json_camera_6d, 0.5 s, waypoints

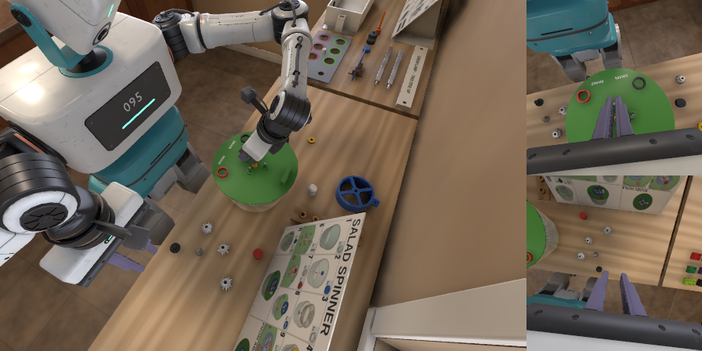R -220 148 476, 1 51 86, -45 77 -45, 25. L -50 -57 712, -39 24 89, 53 -73 43, 6. Base. Camera 745, -1 -51 -86
{"right": {"position": [-0.220, 0.148, 0.476], "rotation": [0.894, 0.380, -0.236, -0.447, 0.771, -0.452], "gripper": 0.025}, "left": {"position": [-0.050, -0.057, 0.712], "rotation": [-0.754, -0.637, -0.159, 0.530, -0.733, 0.426], "gripper": 0.006}, "base": [0.000, 0.000, 0.000]}

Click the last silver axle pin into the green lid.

{"right": {"position": [-0.220, 0.148, 0.476], "rotation": [0.894, 0.380, -0.236, -0.447, 0.771, -0.452], "gripper": 0.025}, "left": {"position": [-0.050, -0.056, 0.715], "rotation": [-0.754, -0.637, -0.158, 0.530, -0.733, 0.426], "gripper": 0.018}, "base": [0.000, 0.000, 0.000]}
